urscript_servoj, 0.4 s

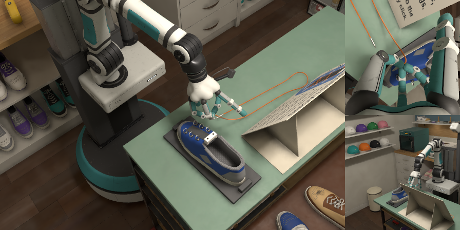R joints -10 -1 106 -4 51 93, 590 80 116, 42 1 -91, 14 -99 5, 3, tips 0 -9 133, 102 -33 139, 6 7 134, -7 9 134, -94 -30 142. Torso joints 450. Base. Camera 1087 -420 1114, -48 33 -81, 66 75 -8
servoj([-0.1759, -0.0219, 1.8502, -0.0780, 0.8892, 1.6260])
rq_move(250)
set_thumb([0.000, -0.009, 0.133])
set_index([0.102, -0.033, 0.139])
set_middle([0.006, 0.007, 0.134])
set_ring([-0.007, 0.009, 0.134])
set_little([-0.094, -0.030, 0.142])
set_torso([0.450])
set_base([0.000, 0.000, 0.0000])

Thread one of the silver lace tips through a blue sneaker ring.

servoj([-0.0586, -0.1440, 2.0102, -0.0308, 0.6729, 2.0515])
rq_move(255)
set_thumb([0.000, -0.005, 0.130])
set_index([0.101, -0.033, 0.139])
set_middle([0.003, 0.003, 0.130])
set_ring([-0.003, 0.004, 0.130])
